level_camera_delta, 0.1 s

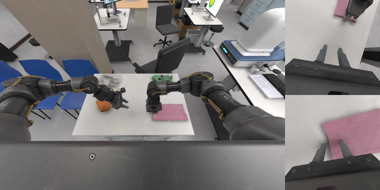R 92 719 296, 12 99 6, 99 -12 8, 45. L -116 623 311, 51 86 8, 16 0 -99, 34. Base. Camera 1542, 0 85 53, 100 0 0

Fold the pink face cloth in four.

R499504500500501500500 L500500500 B500500500
